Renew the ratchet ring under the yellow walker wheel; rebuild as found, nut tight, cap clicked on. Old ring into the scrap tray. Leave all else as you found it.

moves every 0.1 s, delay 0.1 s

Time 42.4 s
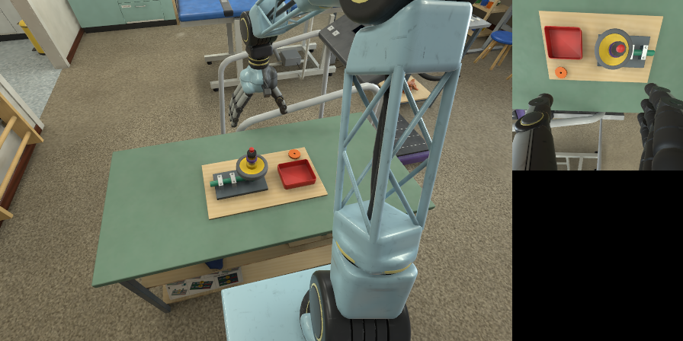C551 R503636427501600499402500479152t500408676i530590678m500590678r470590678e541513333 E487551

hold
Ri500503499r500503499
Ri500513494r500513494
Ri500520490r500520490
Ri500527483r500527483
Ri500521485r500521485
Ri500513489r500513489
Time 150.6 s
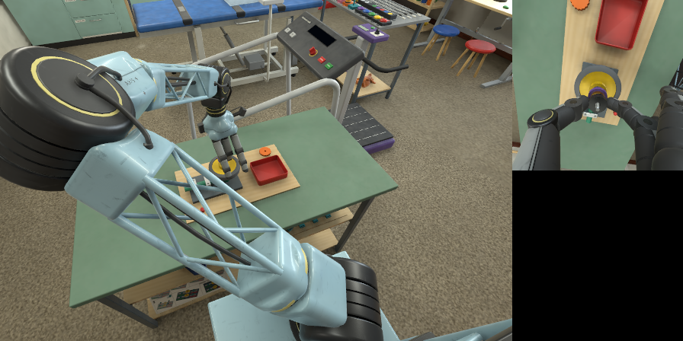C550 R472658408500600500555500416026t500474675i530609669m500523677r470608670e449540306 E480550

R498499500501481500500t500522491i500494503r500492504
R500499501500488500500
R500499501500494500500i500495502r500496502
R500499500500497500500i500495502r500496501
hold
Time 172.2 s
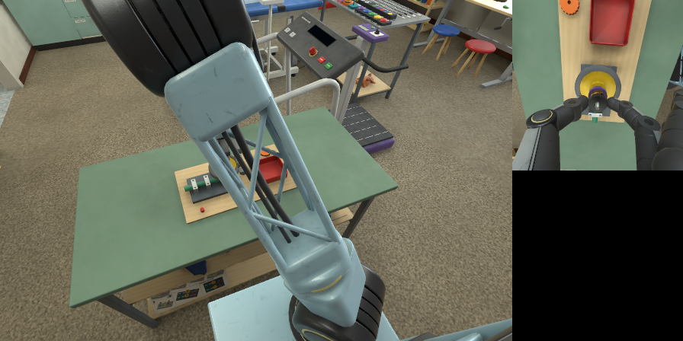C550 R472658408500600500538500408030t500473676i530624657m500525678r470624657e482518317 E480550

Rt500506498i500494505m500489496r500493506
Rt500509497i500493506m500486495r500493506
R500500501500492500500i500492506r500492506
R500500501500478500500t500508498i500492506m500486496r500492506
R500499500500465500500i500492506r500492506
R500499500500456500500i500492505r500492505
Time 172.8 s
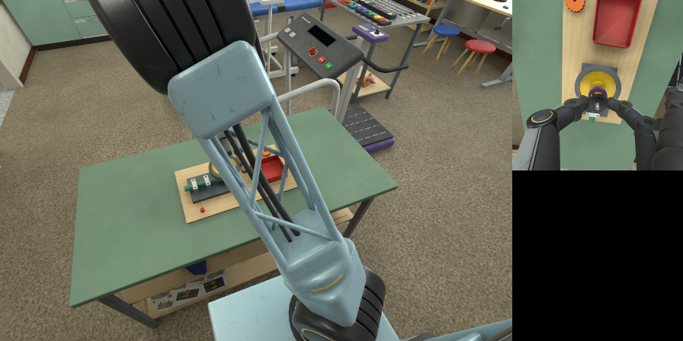C550 R472658408500600500550500413027t500474675i530615665m500524677r470615665e484518317 E480550

R500500500500451500500i500492505r500492505
R500500500500450500500i500492505r500492505
R500500500500450500500i500492505r500492505
R500500500500450500500i500494503r500492504
R500500500500450500500
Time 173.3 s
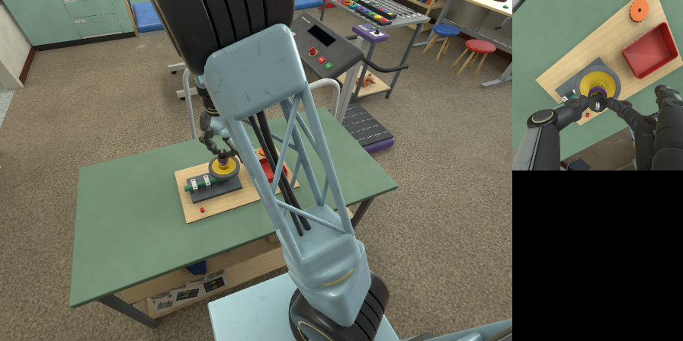C550 R472658408500600500598500479027t500474675i530603673m500524678r470603673e493515321 E480550

R500500500500450500500
R500500500500450500500i500497501r500497501
R500500500500450500500
R500500500500451500500i500496501
R500500500500452500500
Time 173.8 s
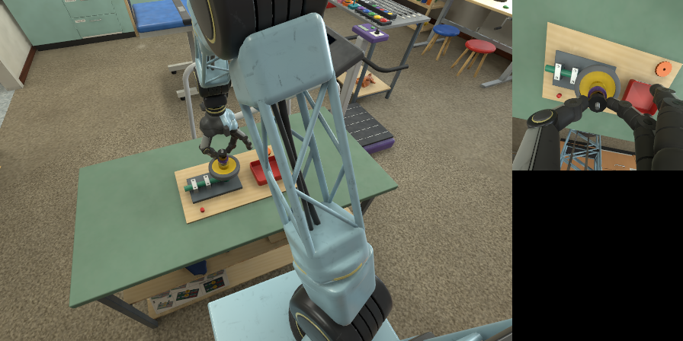C550 R472657408500600500578500562027t500474675i530597675m500524678r470595676e501513325 E480550

R500500500500452500500
R500500500500452500500
R500500500500452500500
R500500500500452500500
R500500500500452500500
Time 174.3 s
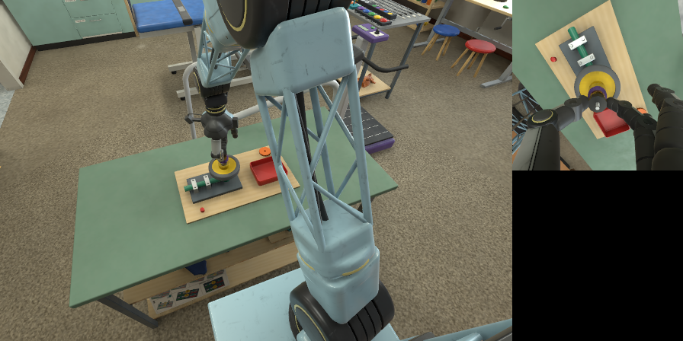C550 R471657408500600500504500600027t500474675i530594676m500524678r470595676e508513328 E480550

R500500500500452500500
R501500500500452500500
R501500500501452500500
R500500501501452500500
R500500501500452500500
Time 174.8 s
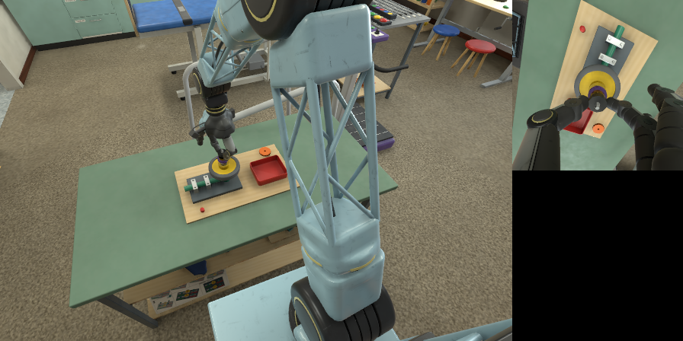C550 R472657407500600500428500569027t500474675i530594676m500524678r470595676e514513331 E480550

R500500501500452500500
R500500500500452500500
R500500500500452500500
R500500501500451500500
R500500501500450500500
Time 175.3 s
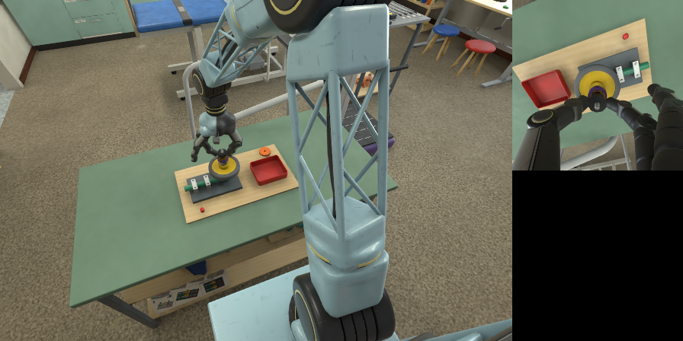C550 R471657407500600500400500491027t500474675i530594676m500523678r470595676e521513335 E480550

R500500500500450500500
R500500501500450500500
R500500500501450500500
R500500500501450500500
R500500500500450500500
